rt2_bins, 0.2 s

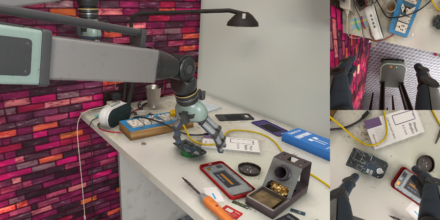R 762 -177 60, 36 0 -93, 29 -95 11, 118, tips 0 -68 145, 12 67 147, -12 67 147. L 635 173 239, 0 0 -100, 0 -100 0, 126, tips 0 75 145, 12 -74 147, -12 -74 147. Camera 148 -692 440, 64 69 -34, 73 -68 1

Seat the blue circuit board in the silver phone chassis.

0 133 140 127 134 119 100 17 128 128 128 128 128 128 128 128 128 128 128 128 128 128 128 0 128 128 128 128 128 128 128 128 128
